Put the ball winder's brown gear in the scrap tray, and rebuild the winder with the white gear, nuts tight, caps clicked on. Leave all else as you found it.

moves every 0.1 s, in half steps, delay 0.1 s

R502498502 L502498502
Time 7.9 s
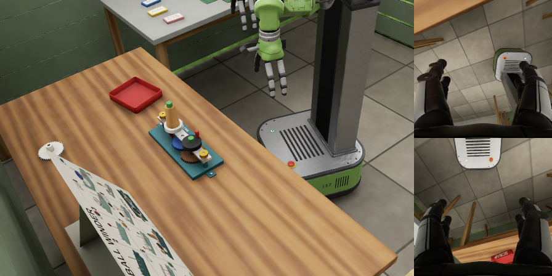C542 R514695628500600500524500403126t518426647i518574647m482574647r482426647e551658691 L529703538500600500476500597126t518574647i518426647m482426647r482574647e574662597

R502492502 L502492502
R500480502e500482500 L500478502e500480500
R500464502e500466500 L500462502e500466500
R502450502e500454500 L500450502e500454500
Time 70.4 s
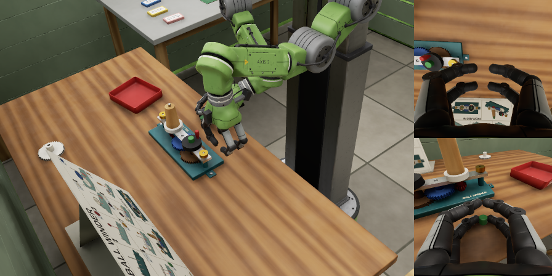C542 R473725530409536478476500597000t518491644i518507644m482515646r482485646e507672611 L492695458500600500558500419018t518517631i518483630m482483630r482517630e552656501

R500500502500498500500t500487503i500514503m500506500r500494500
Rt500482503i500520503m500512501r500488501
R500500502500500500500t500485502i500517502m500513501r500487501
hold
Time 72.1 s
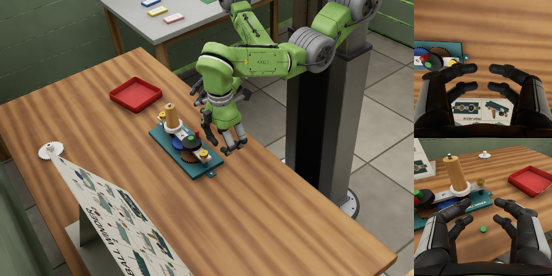C542 R472709530417552480476500597040t518472647i518528647m482528647r482472647e508667617 L492695458500600500558500419018t518517631i518483630m482483630r482517630e552656501

R494486499508500463500
R494494499510500463500
R494498499510500463500
R494498499508500463500
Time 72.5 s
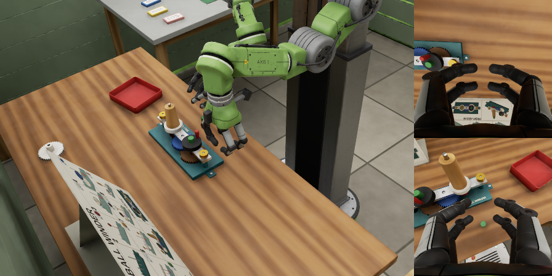C542 R471707529434573484476499597040t518472647i518528647m482528647r482472647e513665616 L492695458500600500558500419018t518517631i518483630m482483630r482517630e552656501

R494500499508500461500
R494502499508500461500
R494502499510500463500
R494502501510500463500
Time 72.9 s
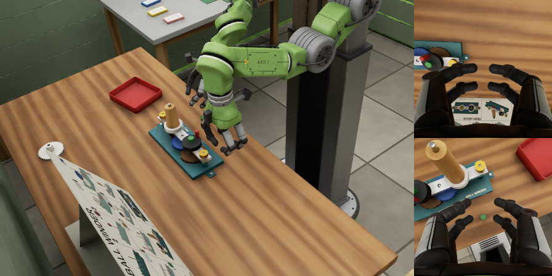C542 R470708529453588488476500597040t518472647i518528647m482528647r482472647e516664611 L492695458500600500558500419018t518517631i518483630m482483630r482517630e552656501

R494502499510500463500
R494502499508500461500
R494502499508502463500
R494502501508502465500
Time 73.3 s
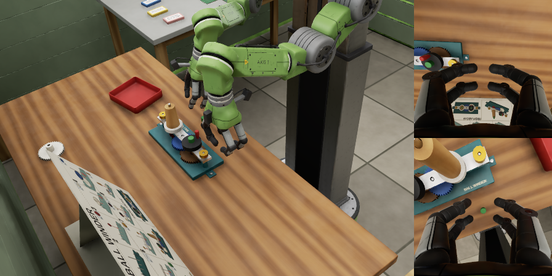C542 R469709529482598495476500597040t518472647i518528647m482528647r482472647e515662598 L492695458500600500558500419018t518517631i518483630m482483630r482517630e552656501

R496502502507500473500
R498502502504500481500
R500500502503500490500
R502500502
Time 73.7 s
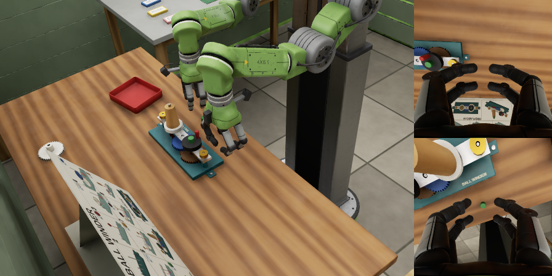C542 R469710529499600500476500597040t518472647i518528647m482528647r482472647e511661592 L492695458500600500558500419018t518517631i518483630m482483630r482517630e552656501

hold
hold
hold
R498486498
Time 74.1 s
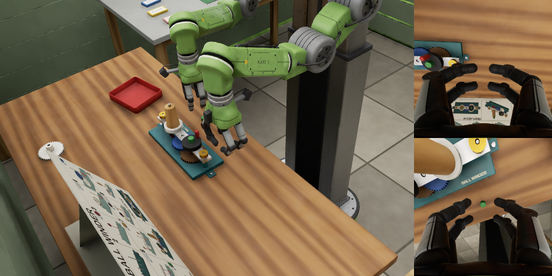C542 R469710529500600500476500597040t518472647i518528647m482528647r482472647e511660592 L492695458500600500558500419018t518517631i518483630m482483630r482517630e552656501

R495470494
R493444489
R490426485500504500500
R488422485500522500500
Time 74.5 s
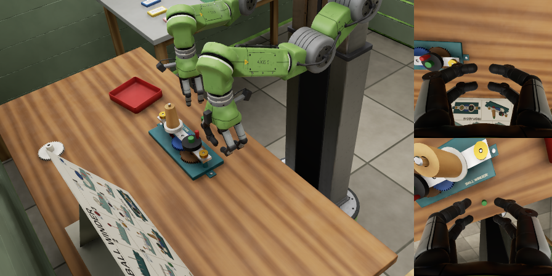C542 R467700526500600500477500597040t518472647i518528647m482528647r482472647e509656589 L492695458500600500558500419018t518517631i518483630m482483630r482517630e552656501

R486432485500546500500
R486454483500572500500
R484476482500592500500e481490474
R479494476500604500500e479494472
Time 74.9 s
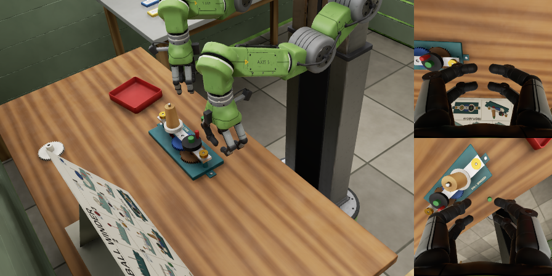C542 R464690523500600500523500597040t518472647i518528647m482528647r482472647e505652584 L492695458500600500558500419018t518517631i518483630m482483630r482517630e552656501

R475498468500606500500e476490466
R470500465500606500500e474490464
R470500463500606500500e474490464
R470500465498608500500e474498462
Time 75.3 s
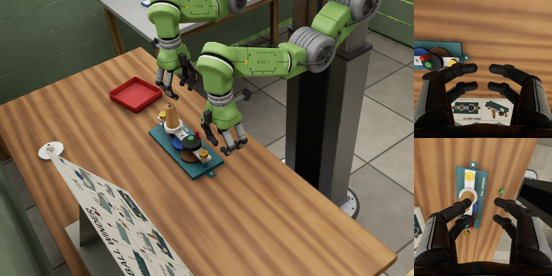C542 R458690516500600501583499556040t518472647i518528647m482528647r482472647e500650576 L492695458500600500558500419018t518517631i518483630m482483630r482517630e552656501

R472500465498608502500e474498464
R475500472498608502500
R482498478500608500500e481502474
R489498487498608500500e488502483
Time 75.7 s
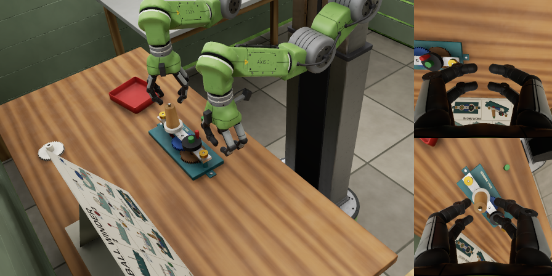C542 R453691509500600500598500482040t518472647i518528647m482528647r482472647e495650570 L492695458500600500558500419018t518517631i518483630m482483630r482517630e552656501

R495498494498606500500e495500492
R500498502500594500500
R502498502500580500500e498502498
R502500502500552500500
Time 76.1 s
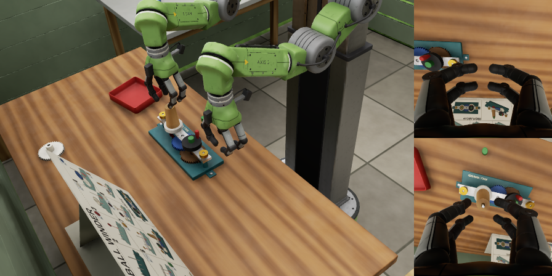C542 R452690508500600500566500425040t518472647i518528647m482528647r482472647e495650569 L492695458500600500558500419018t518517631i518483630m482483630r482517630e552656501

R502500502500526500500
R500498502500510500500
hold
hold
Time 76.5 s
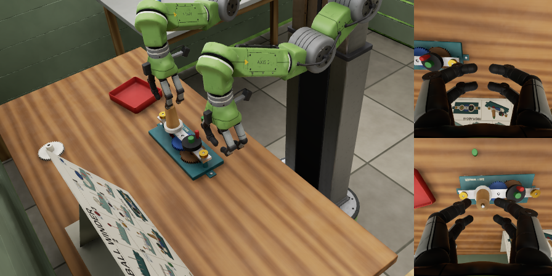C542 R452690508500600500556500417040t518472647i518528647m482528647r482472647e495650569 L492695458500600500558500419018t518517631i518483630m482483630r482517630e552656501

hold
hold
hold
R502498504
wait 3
R502516502
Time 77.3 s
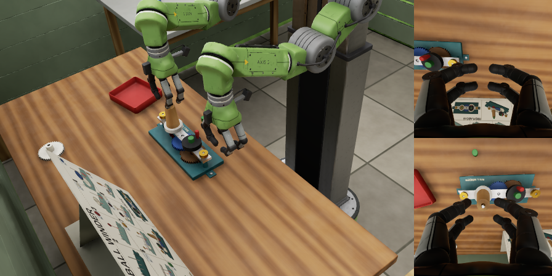C542 R452690509500600500556500417040t518472647i518528647m482528647r482472647e495650569 L492695458500600500558500419018t518517631i518483630m482483630r482517630e552656501

R502538502 L500498500
R502568502
R500586502
R500578502 L500500502
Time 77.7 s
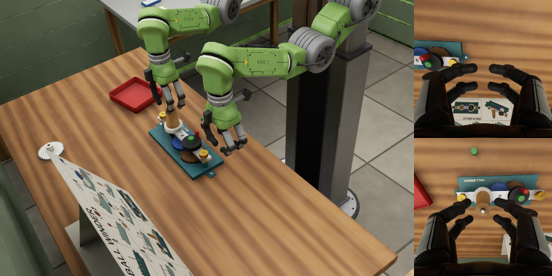C542 R453700509500600501556500417040t518472647i518528647m482528647r482472647e495657570 L492695458500600500558500419018t518517631i518483630m482483630r482517630e552656501

R500554502
R502528502
Rt500504500i500497500m500497500r500504500
Rt500509500i500492500m500491500r500509500
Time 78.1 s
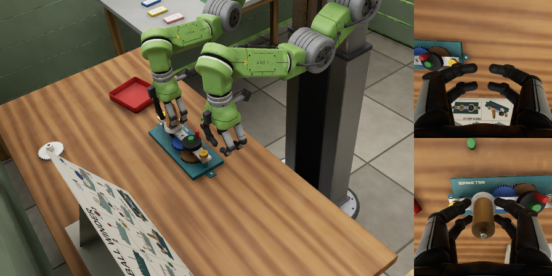C542 R452710508500600500556500417040t518472647i518528647m482528647r482472647e496661571 L492695458500600500558500419018t518517631i518483630m482483630r482517630e552656501

Rt500513500i500488500m500487500r500513500
R500500502t500505500i500491500m500492500r500504500
Rt500505498i500494498m500493498r500507498
Rt500508496i500489495m500486494r500514494
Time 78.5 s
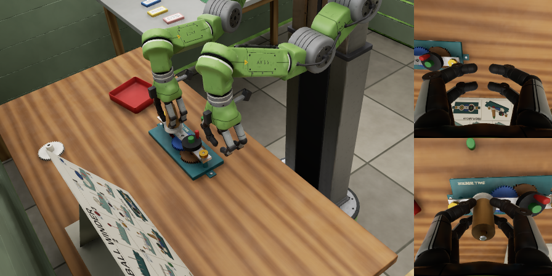C542 R452710508500600500556500417022t518481647i518519647m482520648r482480647e496661571 L492695458500600500558500419018t518517631i518483630m482483630r482517630e552656501

Rt500510496i500489495m500486494r500516494
hold
Rr500512496
hold
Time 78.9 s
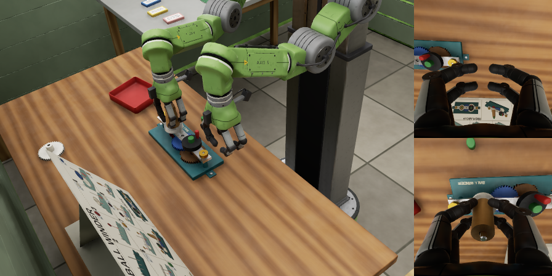C542 R452711509500600500556500417017t519484646i518516645m482518646r482483646e496661571 L492695458500600500558500419018t518517631i518483630m482483630r482517630e552656501

R502494502
R502482502
R502462502
R500428500
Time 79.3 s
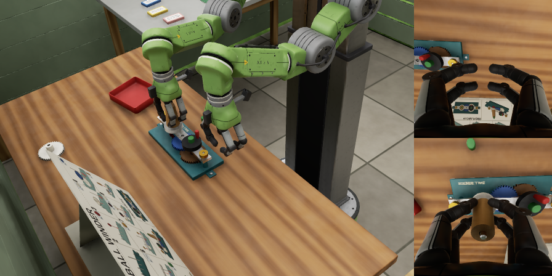C542 R453709509500600500556500417016t519484646i518516645m482518646r482483646e496661571 L492695458500600500558500419018t518517631i518483630m482483630r482517630e552656501

R500402502i500491497m500487495r500512495 L500498504
R502400502t499509496i500489496m500485494r500514494e493468491 L489498513e498488502
R498418502t499510496i500487495m500483493r500516493e491488489 L475498529e492484505
R484450502i500486495m500482493e489494487 L449498551e481486506
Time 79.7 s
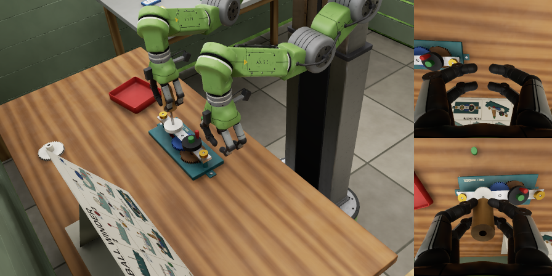C542 R453690509500600499556500417016t519484645i518516645m482517646r482484645e494654568 L491695459500600500558500419018t518517631i518483630m482483630r482517630e551654501

R462476504t499510496 L427500570500502502500
R429492509t499508497i501489496m501485494r501513495 L412500581
R401498512t499506498i501492498m501488496r501510497 L408500584500502500500
R383498514i501491497m501487495r501511496 L417496577
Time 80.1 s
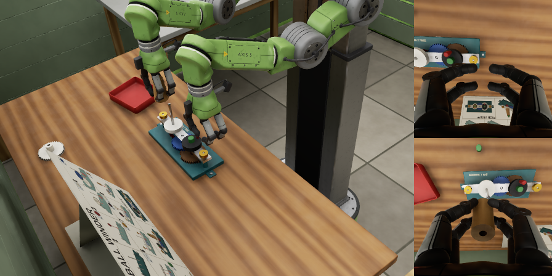C542 R442686510500600500556500417016t520484645i518516645m482517646r482484645e486650564 L476695473500600500557500418018t518517631i518483630m482483630r482517630e542651503

R377498515t499508497i501489496m501485494r501513495 L434502563500502502500
R375496517t499510496i501487495m501483493r501515494 L460522540
R379496516t498511496i501486495m501483493r501516494 L484546520
R391498513i501486495m501483493r501516494 L499558508
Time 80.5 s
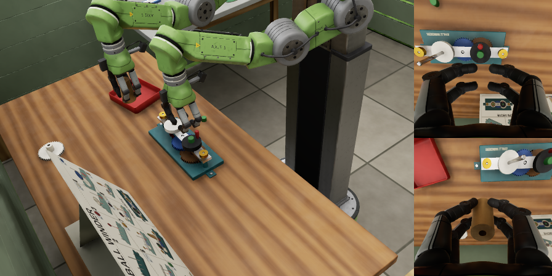C542 R417686512502600501556500417016t520484646i518516645m482517646r482484646e470646559 L463698484501600499557499418018t518517631i518483630m482483630r482517630e536652504

R410508509i501487495m501483493r501516494 L502556502
R443534508 L504536500
R472566505
R492596503i501487495m501483493r501516494
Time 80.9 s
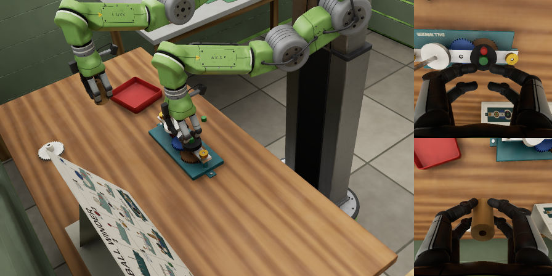C542 R400691514502600501556500417015t519485646i518516645m482517646r482484646e461645558 L463708484500600500556500417018t518517631i518483630m482483630r482517630e537655505

R500612502i501487495m501483493r501516494
R504622502i501487495m501483493r501516494
R504618500i501487495m501483493r501516493
R504596500 L500500500
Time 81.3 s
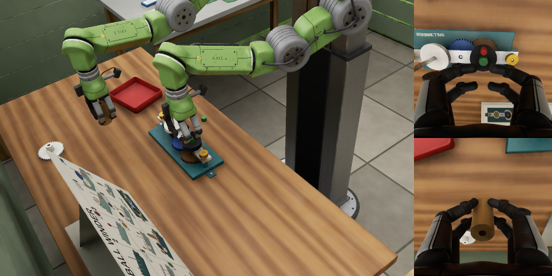C542 R400714514501600501557500417015t519485646i518516645m482517646r482484646e462650558 L463708485500600500557500417018t518517631i518483630m482483630r482517630e538655505

R504570500i501487495m501483492r501516493
R504540500i501487495m501483493r501516494
R504518500t499508497i501490497m501487495r501512496
Rt500503499i500497499m500495499r500504499
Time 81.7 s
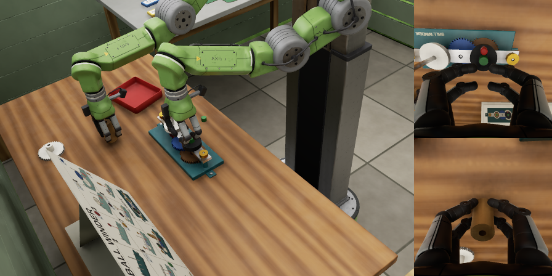C542 R400727514501600501556500417015t519485646i518516645m482517646r482484646e462651558 L463708484500600500557500418018t518517631i518483630m482483630r482517630e537655505

Rt500499500i500501500m500501500r500499500
Rt500499500i500501500m500501500r500499500
Rt500498500i500502500m500502500r500498500
Rt500498500i500502500m500502500r500498500
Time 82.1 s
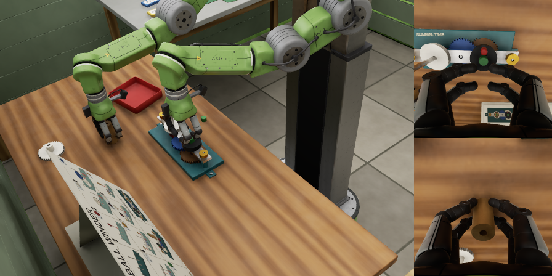C542 R400727514500600500556500417019t520483646i518518645m482519646r482482646e462651558 L463708484500600500557500417018t518517631i518483630m482483630r482517630e537655505

Rt499493500i500506500m500506500r500494500
Rt499491500i500511500m500509500r500490500
Rt499492500i500509501m500507500r500492500
Ri500505501
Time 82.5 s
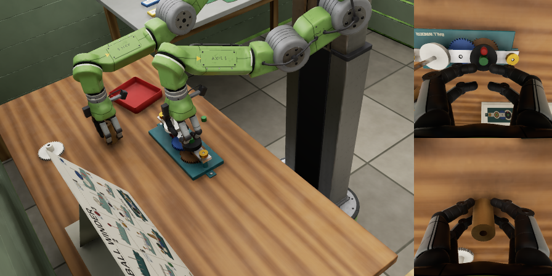C542 R400727514500600500556500417030t519477646i518523646m482524646r482477646e462651558 L463708484500600500557500418018t518517631i518483630m482483630r482517630e537655505

Re500514500 Le496508498
L504502502
L504510502
L504522502
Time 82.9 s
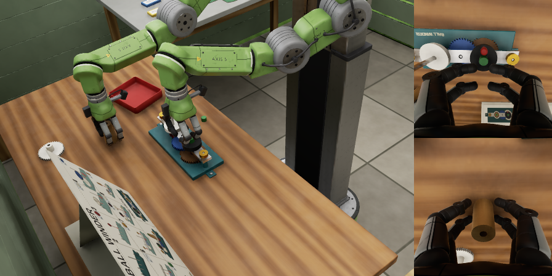C542 R400727514500600500556500417040t518473646i518528646m482528646r482472646e462654559 L463708485500600500557500418018t518517631i518483630m482483630r482517630e538657505

L504534502
L502532500
L502522500
L502512500500500500500
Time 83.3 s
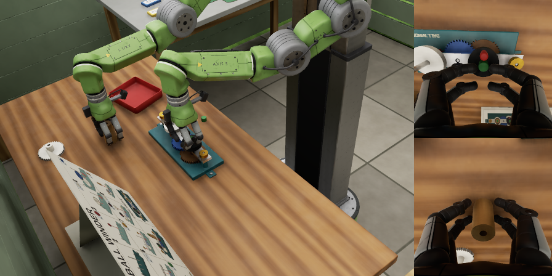C542 R400727514500600500556500417040t518473646i518528646m482528646r482472646e462654558 L463715484500600500557500418018t518517631i518483630m482483630r482517630e538659505

hold
hold
hold
L504502502
L504504502
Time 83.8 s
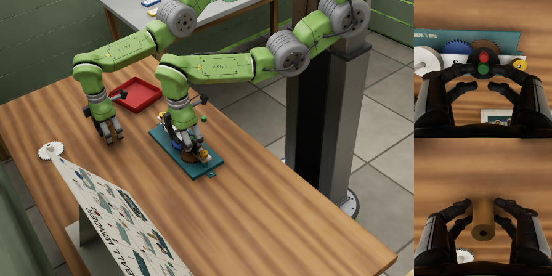C542 R400727514500600500556500417040t518473646i518528646m482528646r482472646e462654558 L463716485500600500557500418018t518517631i518483630m482483630r482517630e538659505

L502504502
Lt500497500i500502500m500502500r500498500
Lt500495500i500504500m500505500r500495500
Lt500500501
L502502502t500501500i500499500m500505500r500495500
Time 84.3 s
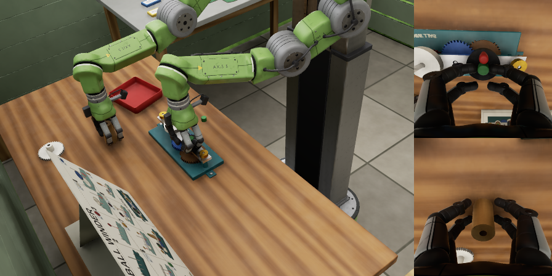C542 R400727514500600500556500417040t518473646i518528646m482528646r482472646e462654558 L463716485500600500556500417015t518515631i518484630m482486630r482514630e538659505

Li500499500m500505500r500495500
Lm500505500r500495500
Lm500505500r500495500
Lm500505500r500495500
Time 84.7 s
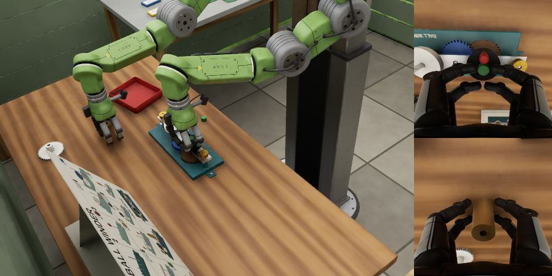C542 R400727514500600500556500417040t518473646i518528646m482528646r482472646e462654558 L463716485500600500556500417016t518516630i518484630m482492630r482508630e538659505

Lt500495499i500506498m500505497r500495497
Lt500487493i500519489m500517487r500483487
Lt500480487i500529479m500526476r500474476
Lt500479485i500530476m500528474r500472474
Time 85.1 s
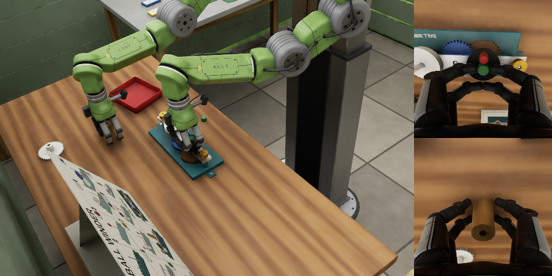C542 R400727514500600500556500417040t518473646i518528646m482528646r482472646e462654558 L464716485500600500556500417013t518514629i518486629m482494629r482506629e538659505

L502496500t501478485i500531476m500529474r500471474
L502492500t501479487
L500488500t501480488
Lt500483490i500529479m500526478r500474478
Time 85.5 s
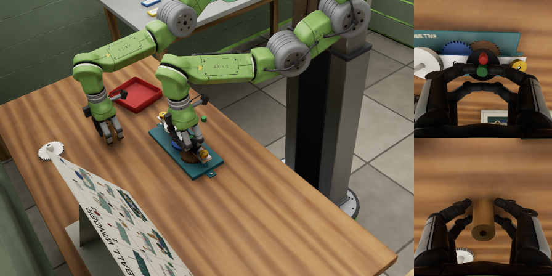C542 R400727514500600500556500417040t518473646i518528646m482528646r482472646e462654558 L464716485500600500557500418009t519511628i518487629m482495629r482505628e538659505

L498492500t500481486i500530476m500528475r500472475
Lt499480484
Li500530476
Lt499480485
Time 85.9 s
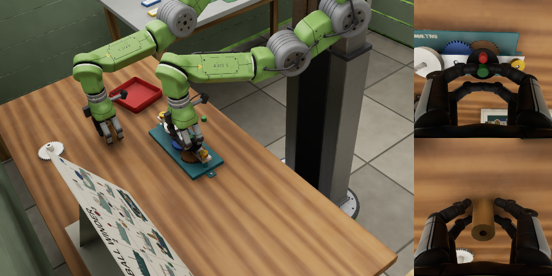C542 R400727514500600500556500417040t518473646i518528646m482528646r482472646e462654558 L464715485500600500556500417007t518511628i518488628m482495629r482505629e538659505

Lt501487492i500521484m500528474r500472474
hold
Lt501505505i500500505m500501501r500499501
L504498502t500501504i500501504
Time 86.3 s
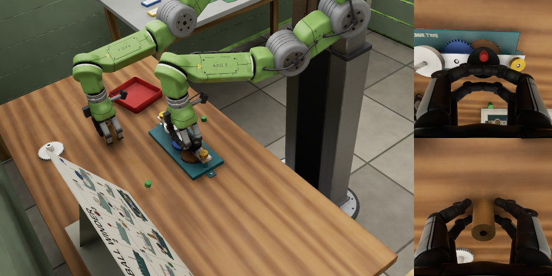C542 R400727514500600500556500417040t518473646i518528646m482528646r482472646e462654558 L463715485500600500557500418000t518505626i518495626m482495629r482505629e538659505

Lt500499503m500501501
Lt500497502r500498500
Lt500496498i500508496m500510494r500490494
Lt500488491i500520485m500522483r500478483
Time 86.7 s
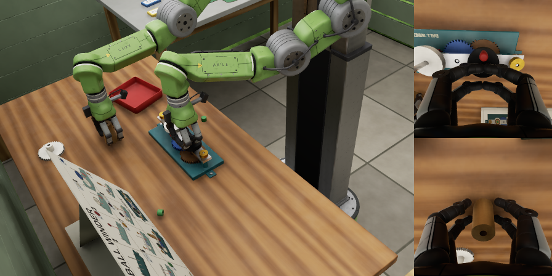C542 R400727514500600500556500417040t518473646i518528646m482528646r482472646e462654558 L463714485500600500557500417000t518506630i518494630m482494632r482506632e538659505

Lt500481484i500529474m500531471r500469471
Lt500480483i500530472m500532469r500468469
Lt500481484i500529473m500531470r500469471
Li500529474m500531471
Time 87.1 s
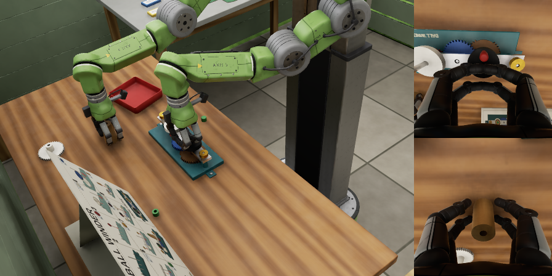C542 R400727514500600500556500417040t518473646i518528646m482528646r482472646e462654558 L463714485500600500557500418000t518505629i518496629m482495630r482504630e538659505

Lt500485488i500524479m500527477r500474477
Lt500498496i500508493m500510491r500491491
R504486500 Lt500510501i500490500m500491499r500510499
R504470500 Lt500513502i500485502m500486500r500514500
R504438502 Lr500513502
R504408504500498500500t500498500i500501500m500502500r500498500 Lt500506502
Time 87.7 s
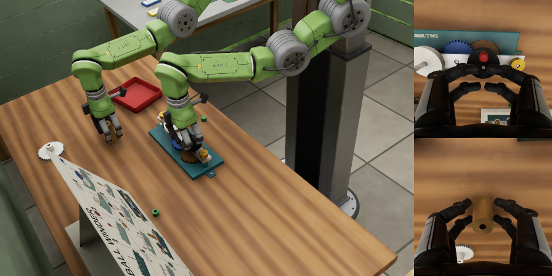C542 R400723514500600500556500417040t518472646i518528646m482528646r482472646e463654559 L463715485500600500557500418013t518515630i518487629m482487629r482513629e538659505

R514382501t500492500i500507500m500508500r500492500 L502478502
R532376497t500491500i500508500m500509500r500491500 L502450502
R564390493 L502440500
R595414490 L504452500
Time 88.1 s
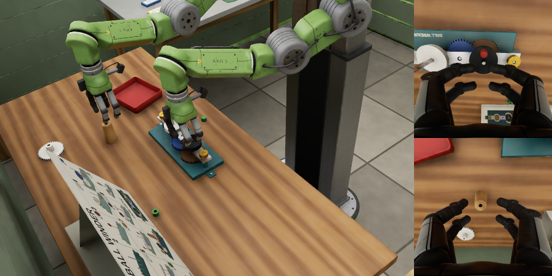C542 R406698513499600499557500418055t518464646i518535646m482535646r482465646e467653559 L463707485500600500557500417022t518519631i518481631m482481630r482519630e538656505

R617448488 L501470492
R627476487502502498500 L496486480
R629494487 L488496457
R629500487 L481500436
